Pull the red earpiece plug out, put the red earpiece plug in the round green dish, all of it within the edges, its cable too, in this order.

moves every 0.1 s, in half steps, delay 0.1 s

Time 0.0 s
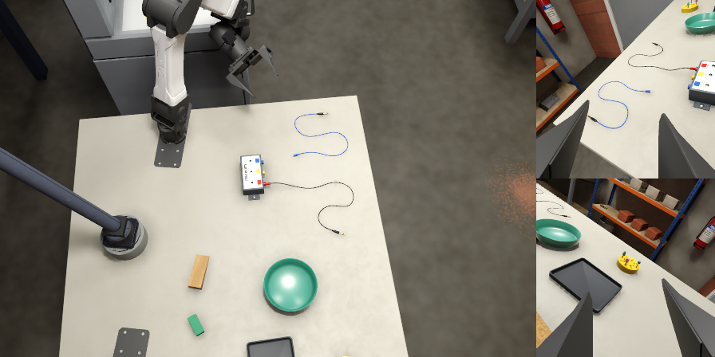C564 R477755249582519553554446436075 L495755435566528431428549451075

hold
L502502495504504500500
L501504486512508498496
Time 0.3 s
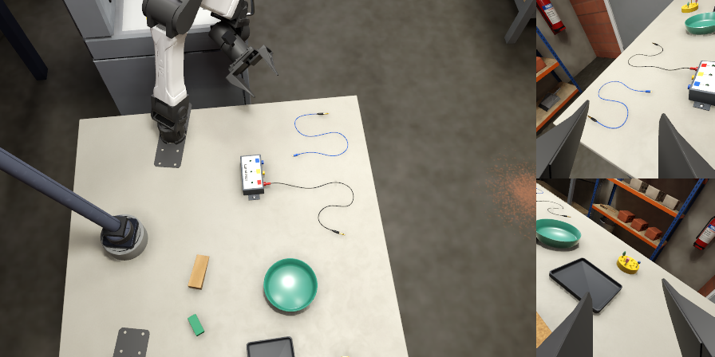C564 R477755249582519553554446436075 L495755434566529430428550452075

L501506477521516497500
L500508468528520496500
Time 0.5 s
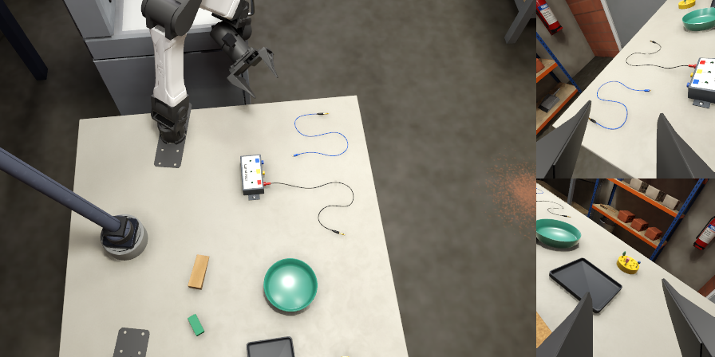C564 R477755249582519553554446436075 L495755432563532429426554459071

L499510462532522496500
L500512459534524495496
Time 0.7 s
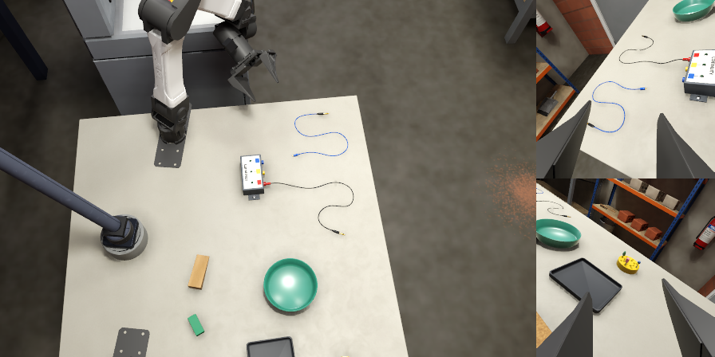C564 R477755249582519553554446436075 L495756429558538428424558470071

L498512460534524495500
L499514462534524495497
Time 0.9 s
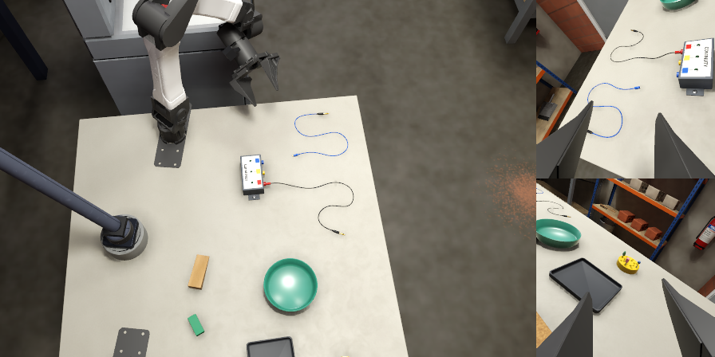C564 R477755249582519553554446436075 L494757425553545428424562483067

L499512462534524495500
L498510460534524495500
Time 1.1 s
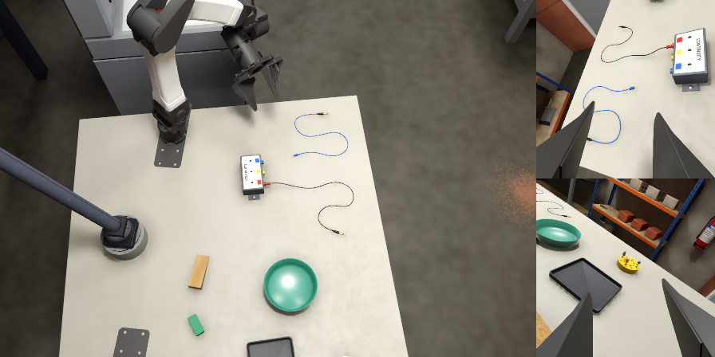C564 R477755249582519553554446436075 L494758421548552429424565496064

L498510460534524495500
L499510462534524495495
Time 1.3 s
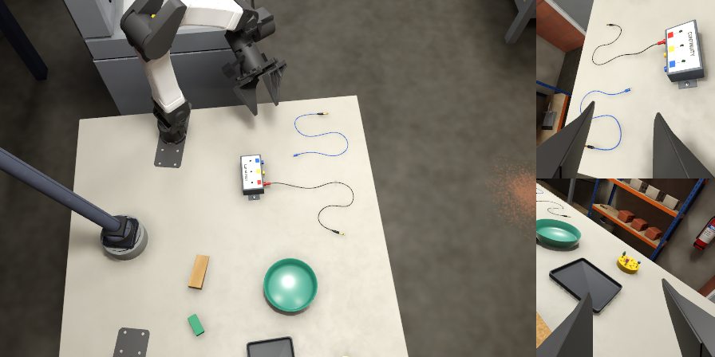C564 R477755249582519553554446436075 L494759417544559432426566509064

L502512462534524495500
L501514461534524495500
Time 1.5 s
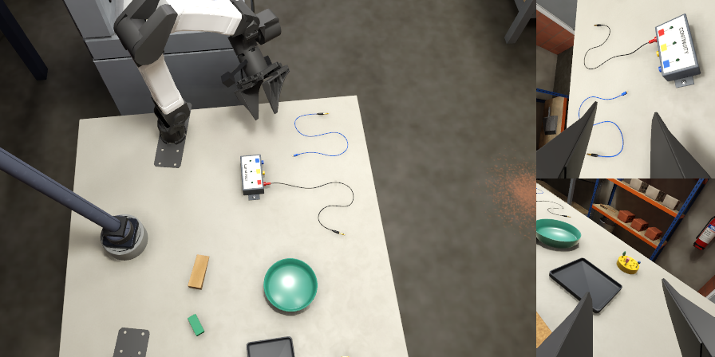C564 R477755249582519553554446436075 L494760414539565435428566522059

L502514462534524495500
L503510464534524495496
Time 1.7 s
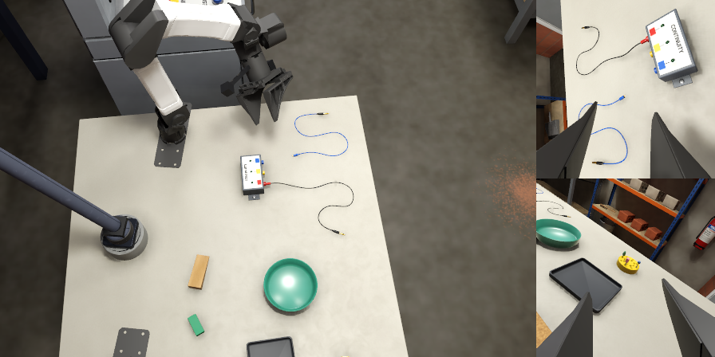C564 R477755249582519553554446436075 L494761410535571439432564535059

L503510464534524495500
L503508464536524494497
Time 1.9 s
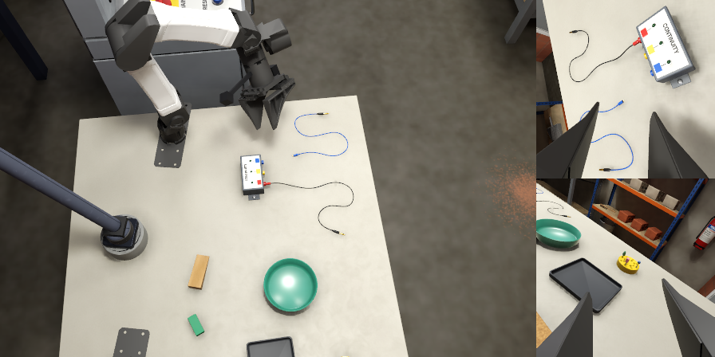C564 R477755249582519553554446436075 L494762406531577444436560548055

L503508464536524494500
L503508464536524494500
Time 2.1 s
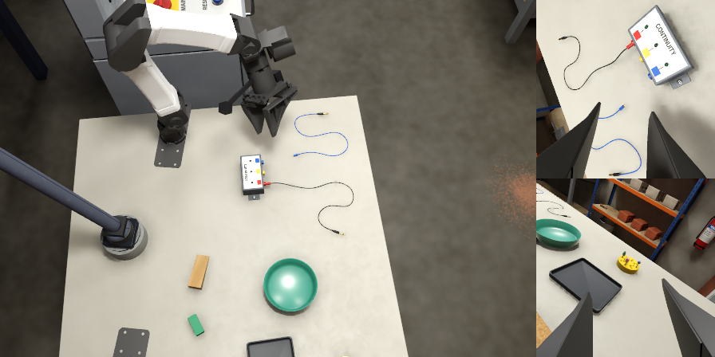C564 R477755249582519553554446436075 L494763403528582451442555560052

L504510463533524493500
L505510465533524493496
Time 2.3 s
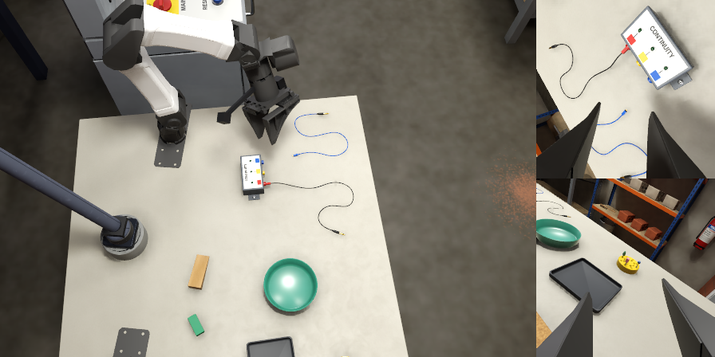C564 R477755249582519553554446436075 L494764400526587458448549570052

L505510465533522493500
L505510465535522492497
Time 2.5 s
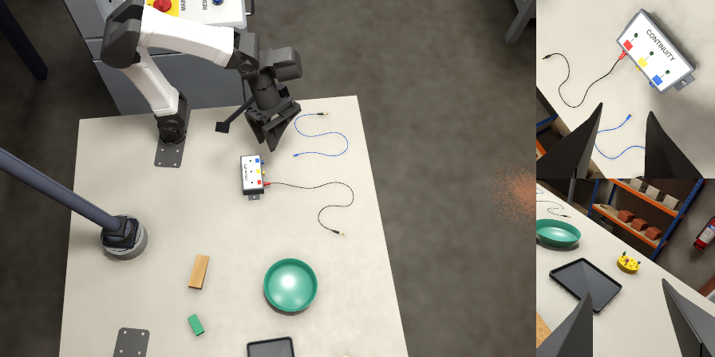C564 R477755249582519553554446436075 L494765396525591465455542579048

L505510468535524492500
L503510469533524493497
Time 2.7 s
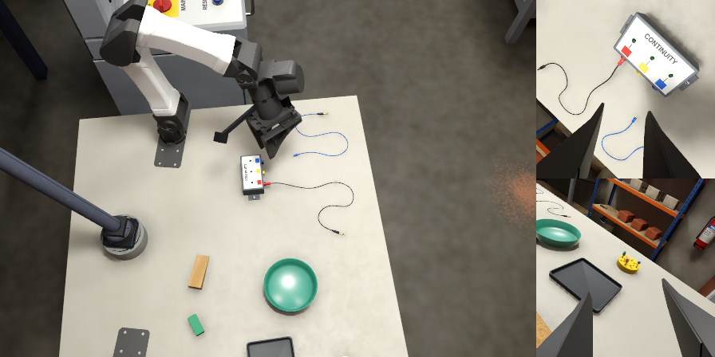C564 R477755249582519553554446436075 L494766393524593474463534586045

L502512467534524495500
L497518463534522495497
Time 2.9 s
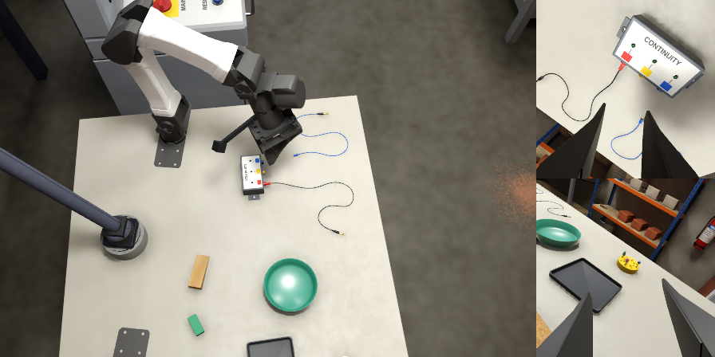C564 R477755249582519553554446436075 L494767390525595482471525592042

L498522460534522495500
L498524460532522496500
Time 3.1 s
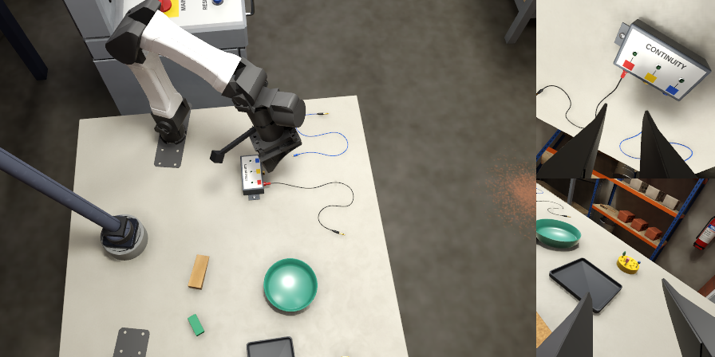C564 R477755249582519553554446436075 L494769386525596491479515597039

L501522465528520496500
L501518474521516497500
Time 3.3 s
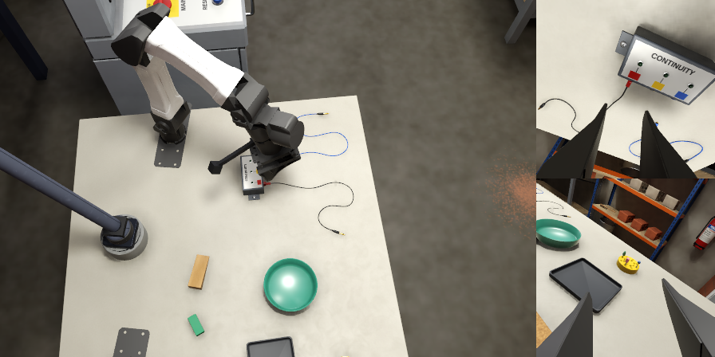C564 R477755249582519553554446436075 L494771383526596498486506599039

L501512486514510497500
L501506493
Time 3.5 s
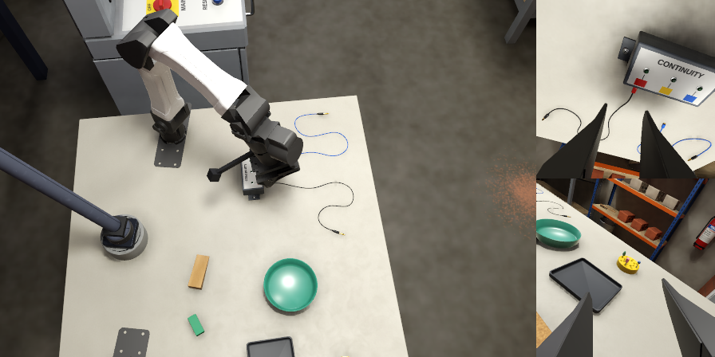C564 R477755249582519553554446436075 L494773381527596502490501600039

hold
hold
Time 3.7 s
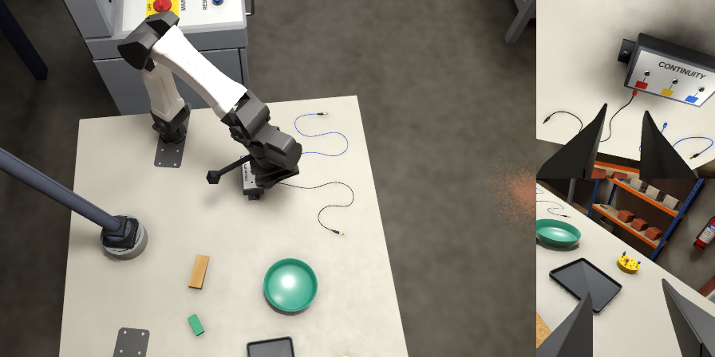C564 R477755249582519553554446436075 L494773381527596502491500600039

L503504501500500500485
L509518508502506499500
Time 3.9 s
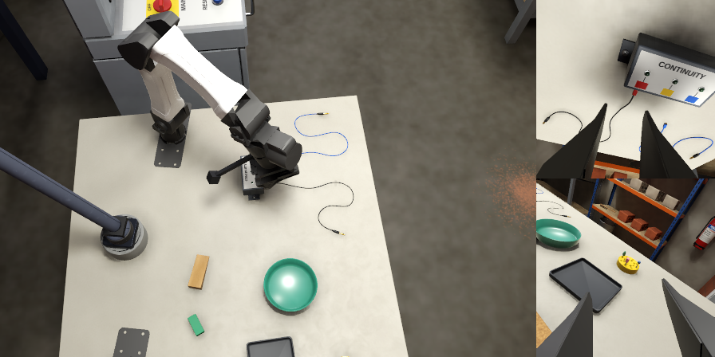C564 R477755249582519553554446436075 L494773381527596502491500600034

L515536514503514498484
L515542514504514500500
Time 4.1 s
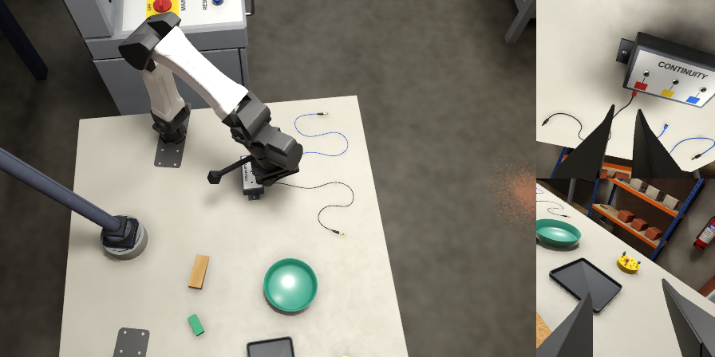C564 R477755249582519553554446436075 L495776382528596502494499600018

L510540510504510500500
L503536505
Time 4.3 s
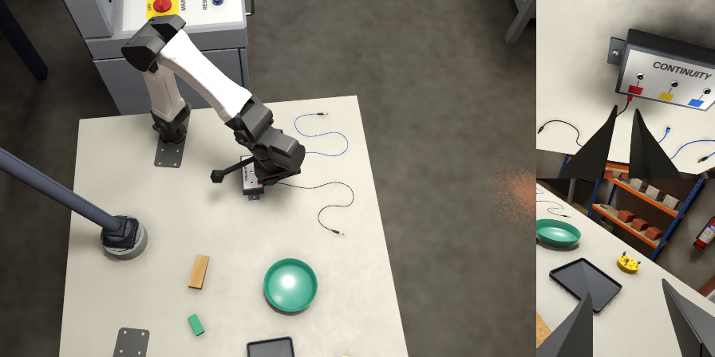C564 R477755249582519553554446436075 L496780383528596503498498600018

L498532501
L498522501
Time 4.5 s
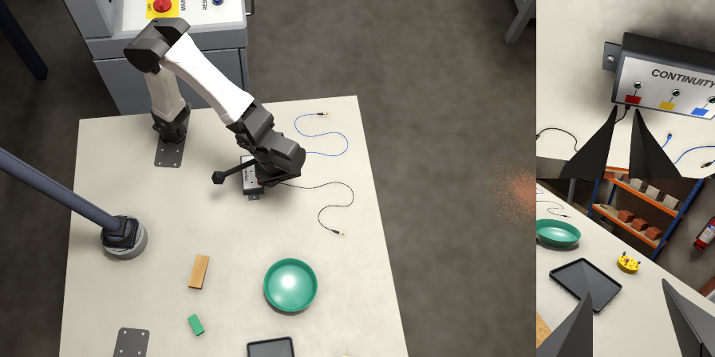C564 R477755249582519553554446436075 L496783383528596503499497600018

L500512500499502498497
L500504500499502498497
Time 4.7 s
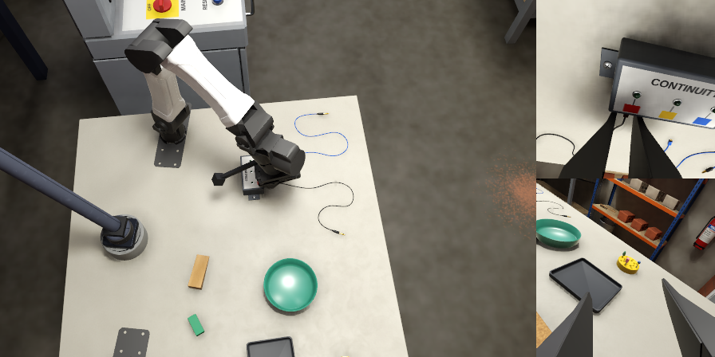C564 R477755249582519553554446436075 L496784383528596503499497600015

hold
hold
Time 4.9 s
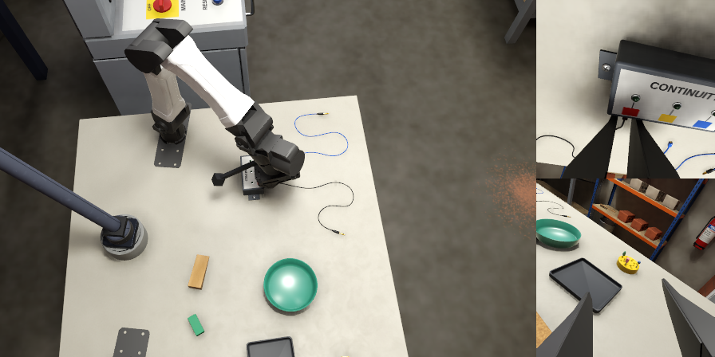C564 R477755249582519553554446436075 L496784384528596503499497600015

L502500499500500500500
hold
hold
L502498499500500500484
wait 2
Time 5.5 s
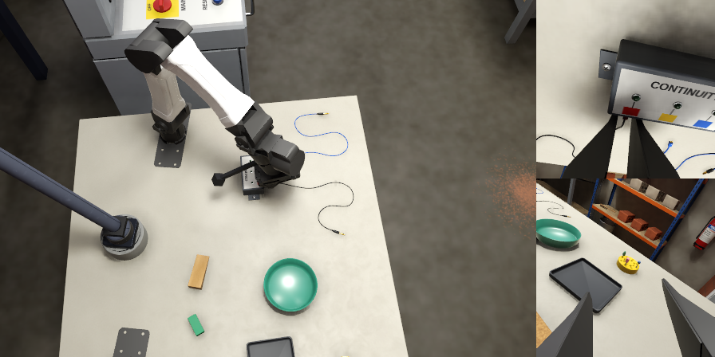C564 R477755249582519553554446436075 L496784384528596503499497600004

hold
L508500498500500496500
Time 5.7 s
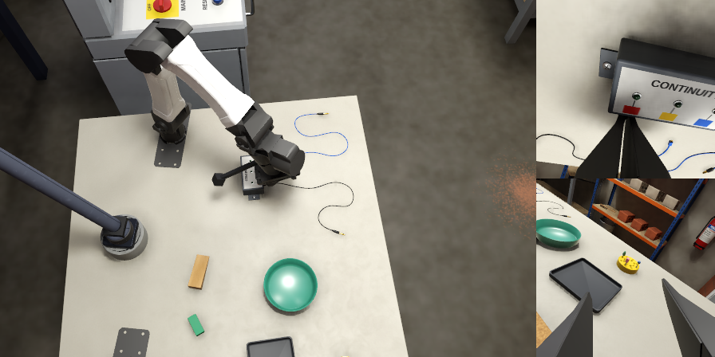C564 R477755249582519553554446436075 L496784384528596503499497600004

L522496494499500489500
L536492494497498483500
L549488489498498476500
L563484485497496470500
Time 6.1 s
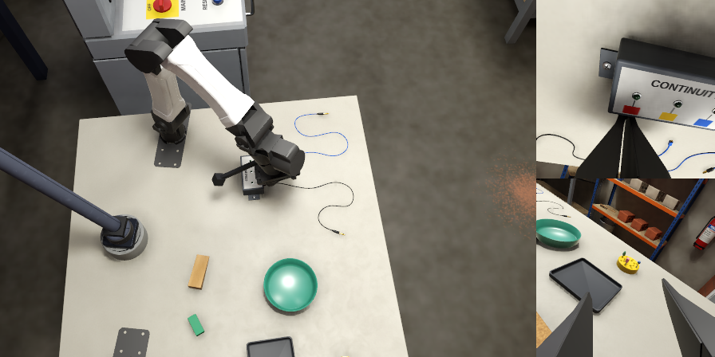C564 R477755249582519553554446436075 L496784384529596503499497600004

L575482486497496465500
L581480484496494464500
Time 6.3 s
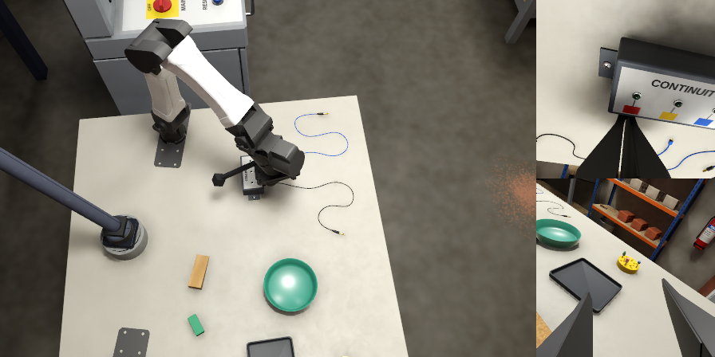C564 R477755249582519553554446436075 L497784384531595504499497600004

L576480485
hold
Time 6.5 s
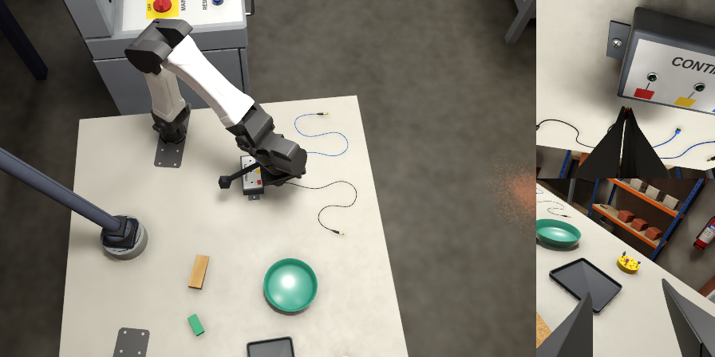C564 R477755249582519553554446436075 L505782382541591503496499600004

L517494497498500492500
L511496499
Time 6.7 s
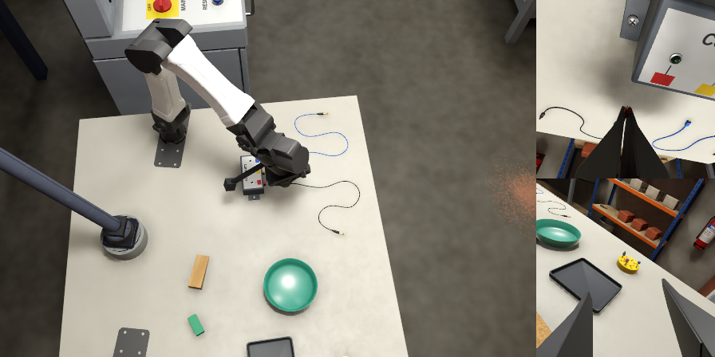C564 R477755249582519553554446436075 L506782382543590502496499600004

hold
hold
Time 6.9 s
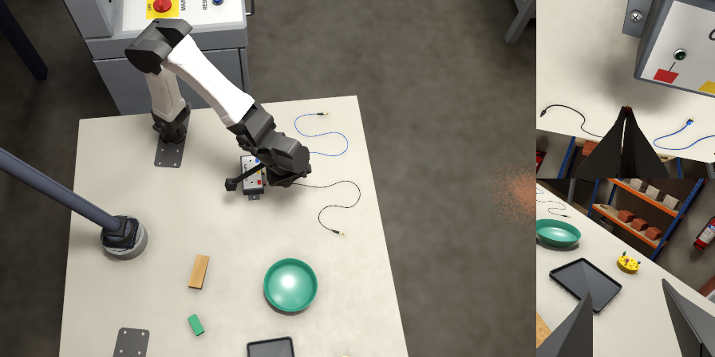C564 R477755249582519553554446436075 L506782382544590502496500600004

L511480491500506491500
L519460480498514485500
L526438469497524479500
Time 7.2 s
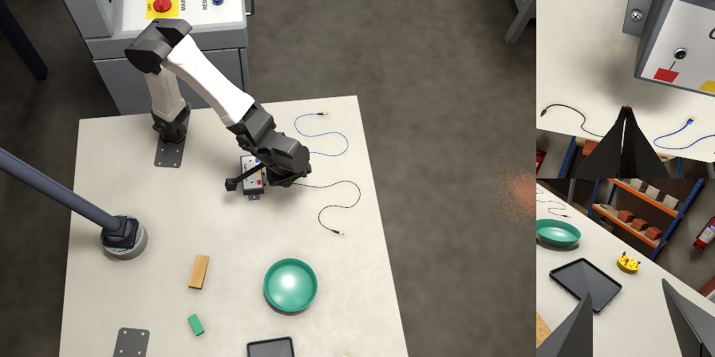C564 R477755249582519553554446436075 L507780381546589501499500600004

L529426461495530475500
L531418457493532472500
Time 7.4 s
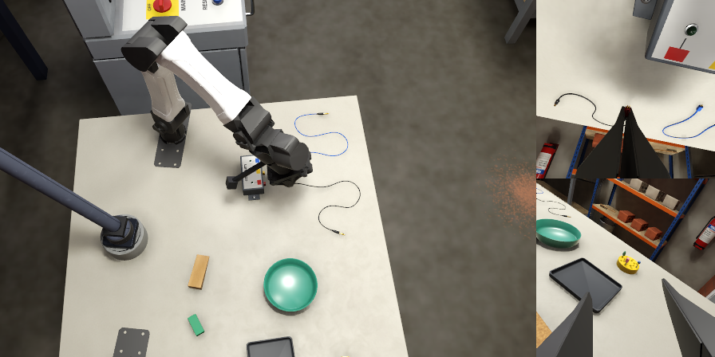C564 R477755249582519553554446436075 L509774378551586496507501600004

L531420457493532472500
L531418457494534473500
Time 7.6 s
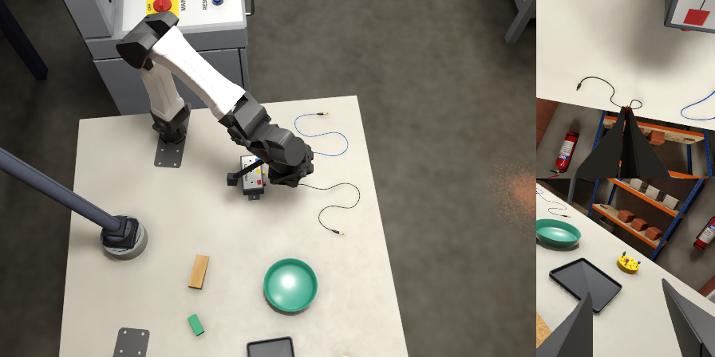C564 R477755249582519553554446436075 L512767374558581488517502599004

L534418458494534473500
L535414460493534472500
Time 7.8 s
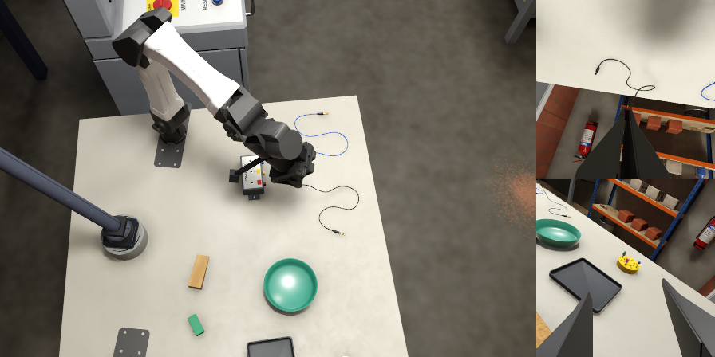C564 R477755249582519553554446436075 L515759370563576481528502596004

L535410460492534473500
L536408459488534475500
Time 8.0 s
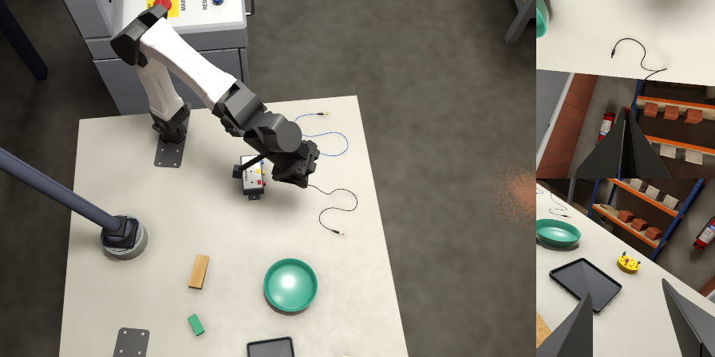C564 R477755249582519553554446436075 L518752367566569472538501593004

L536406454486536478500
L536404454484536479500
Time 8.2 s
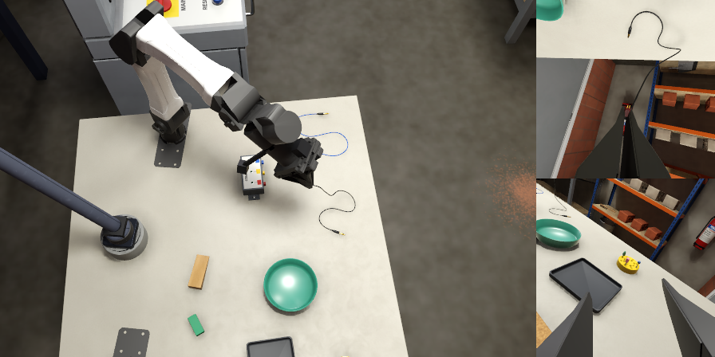C564 R477755249582519553554446436075 L521743363567563462548502588004

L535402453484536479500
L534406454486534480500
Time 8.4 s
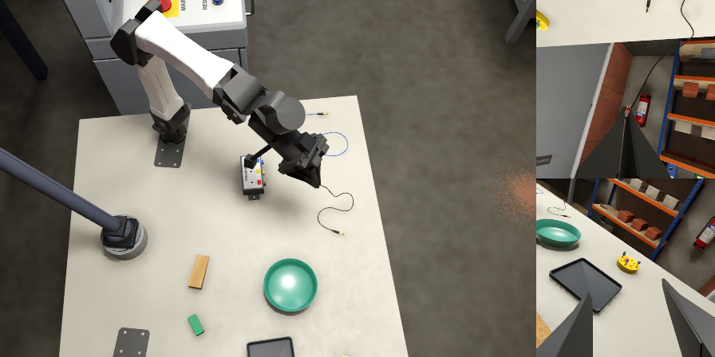C564 R477755249582519553554446436075 L524734358566557451558503581004

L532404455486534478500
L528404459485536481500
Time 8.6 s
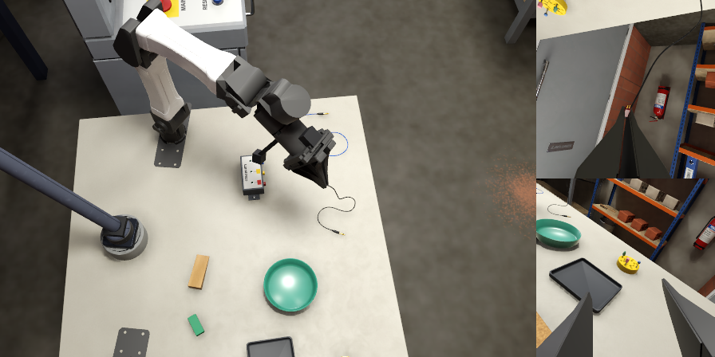C564 R477755249582519553554446436075 L528725354564550441567502574004

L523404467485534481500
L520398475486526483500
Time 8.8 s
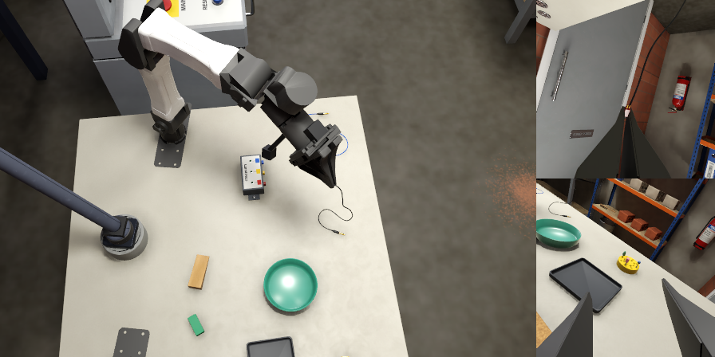C564 R477755249582519553554446436075 L530716350559542432575502566004

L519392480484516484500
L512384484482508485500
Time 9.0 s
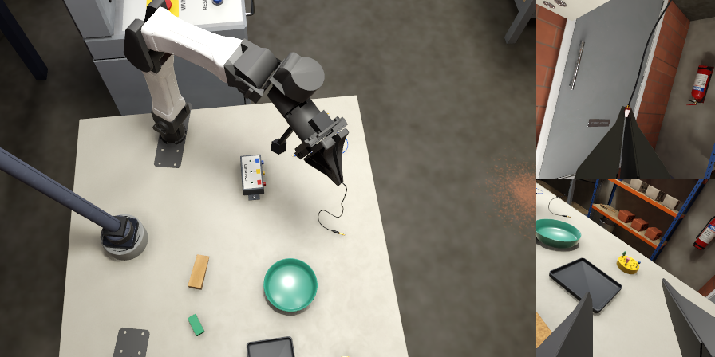C564 R477755249582519553554446436075 L532706348556535425580500560004

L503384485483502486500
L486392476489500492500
